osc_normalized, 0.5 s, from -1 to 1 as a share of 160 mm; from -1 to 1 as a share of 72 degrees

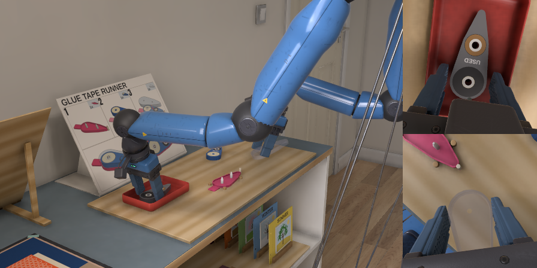R 417 -63 77, 20 27 -94, 81 -58 0, 57. L 543 310 35, 1 -30 -95, -100 -3 0, 59. Base. Camera -372 1264 640, 58 -75 -32, -79 -61 -1

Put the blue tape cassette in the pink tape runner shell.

[0.000, 0.000, 0.000, 0.000, 0.000, 0.000, 0.00, 0.050, -0.386, 0.269, -0.010, 0.001, 0.051, -0.69, 0.000, 0.000, 0.000]
